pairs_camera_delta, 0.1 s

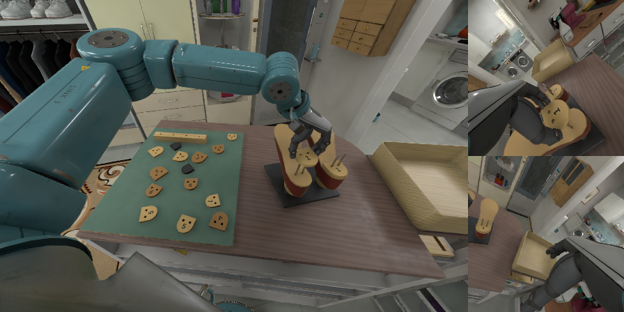R 500 28 128, 0 71 70, 45 -63 64, 96, tips 15 -12 123, 21 106 124, 4 106 125. L 191 -11 455, 1 72 69, -96 20 -19, 54, tips 15 -12 124, 24 -80 126, 7 -81 125. Base. Head 27 45. Camera 512, 0 -71 -70

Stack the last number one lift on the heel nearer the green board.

R: position x=+0 y=+0 z=+0 | L: position x=+3 y=+12 z=+3 rotation rx=-0.3 ry=-0.5 rz=-0.3 grip=-14 thumb thumb_x=+1 thumb_y=-12 thumb_z=-1 index index_x=+0 index_y=+6 index_z=+0 middle middle_x=+0 middle_y=+5 middle_z=-1 | head pan=-0.1 tilt=+0.0
